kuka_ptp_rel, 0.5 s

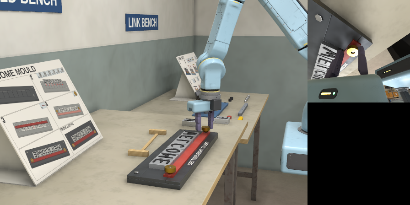R joints -3 32 10 133 -25 19 -113, 422 71 49, 0 0 -100, -65 -76 0, 38. Torso joints 524. Camera 148 1358 383, 34 -92 -19, -94 -34 0

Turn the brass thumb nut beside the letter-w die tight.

PTP_REL {A1 -0.66, A2 -0.06, A3 -0.69, A4 -0.01, A5 1.20, A6 -0.10, A7 2.09}
GRIP(16.2)
